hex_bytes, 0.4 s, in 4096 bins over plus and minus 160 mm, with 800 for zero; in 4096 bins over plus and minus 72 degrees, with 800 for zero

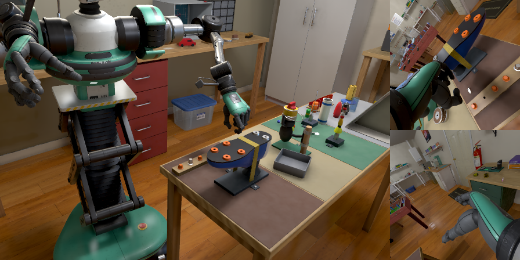R -254 205 558, 81 54 -25, -26 -6 -96, 96, tips 15 -12 123, 21 106 124, 4 106 125, -13 107 122, -28 104 102. L 162 500 955, 8 100 0, -48 4 87, 14, tips 17 -26 106, 17 -68 107, 6 -44 74, -10 -40 66, -21 -39 60. Base. Camera 614, 2 46 89, 100 -5 0

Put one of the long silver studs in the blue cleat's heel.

8008008008008008000008008008008008008008008008008008008008008008007EF80E8F88188009D6DA5800800800800800800800800800800800800800800800800800800
